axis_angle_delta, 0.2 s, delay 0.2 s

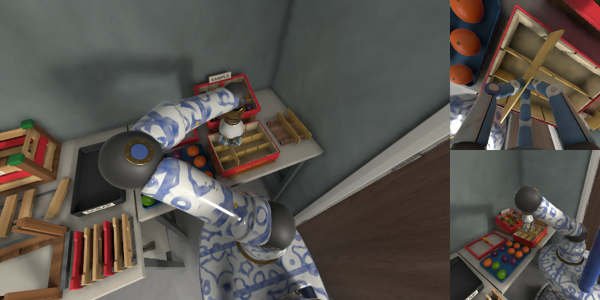R 413 -5 93, 7 1 -100, 10 -100 0, 0, tips 0 -8 145, 5 4 145, -5 4 145. Base. Head -16 56. Camera 8 132 671, 54 -15 -83, -27 -96 0

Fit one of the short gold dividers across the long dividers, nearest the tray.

position: 0.0 -0.1 -0.9; gripper: 3.4; thumb: 0.0 2.7 -1.9; index: -3.0 -1.9 -3.0; middle: 3.0 -1.8 -2.9
base: 0.0 0.0 0.0
